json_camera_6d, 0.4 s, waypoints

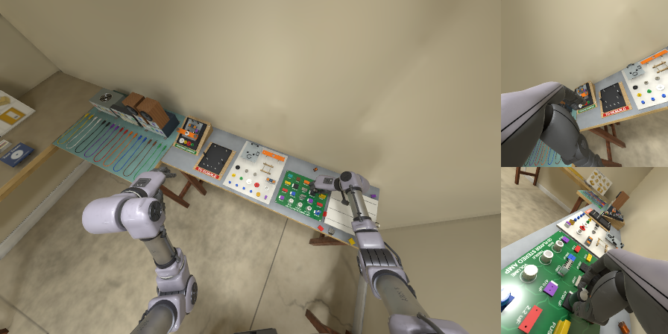R 352 128 899, -1 42 91, -91 -38 17, 18, tips 15 28 124, 22 61 125, 5 61 125, -12 43 56, -28 40 51. L -290 81 579, -7 38 92, -5 92 -38, 96, tips 15 12 123, 26 -105 124, 5 -106 125, -16 -106 122, -40 -102 103. Base. Head -6 64. Camera 930, 0 -43 -90
{"right": {"position": [0.352, 0.128, 0.899], "rotation": [-0.414, 0.824, -0.387, -0.910, -0.377, 0.170], "gripper": 0.018, "thumb": [0.015, 0.028, 0.124], "index": [0.022, 0.061, 0.125], "middle": [0.005, 0.061, 0.125], "ring": [-0.012, 0.043, 0.056], "little": [-0.028, 0.040, 0.051]}, "left": {"position": [-0.290, 0.081, 0.579], "rotation": [0.996, 0.077, 0.042, -0.055, 0.922, -0.383], "gripper": 0.096, "thumb": [0.015, 0.012, 0.123], "index": [0.026, -0.105, 0.124], "middle": [0.005, -0.106, 0.125], "ring": [-0.016, -0.106, 0.122], "little": [-0.040, -0.102, 0.103]}, "base": [0.000, 0.000, 0.000], "head": [-0.099, 1.122]}

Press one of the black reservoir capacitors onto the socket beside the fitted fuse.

{"right": {"position": [0.353, 0.130, 0.902], "rotation": [-0.422, 0.814, -0.398, -0.905, -0.407, 0.127], "gripper": 0.003, "thumb": [0.018, 0.058, 0.113], "index": [0.021, 0.045, 0.119], "middle": [0.005, 0.048, 0.119], "ring": [-0.012, 0.042, 0.056], "little": [-0.028, 0.040, 0.051]}, "left": {"position": [-0.289, 0.081, 0.579], "rotation": [0.996, 0.076, 0.042, -0.055, 0.922, -0.383], "gripper": 0.096, "thumb": [0.015, 0.012, 0.123], "index": [0.026, -0.105, 0.124], "middle": [0.005, -0.106, 0.125], "ring": [-0.016, -0.106, 0.122], "little": [-0.040, -0.102, 0.103]}, "base": [0.000, 0.000, 0.000], "head": [-0.099, 1.122]}
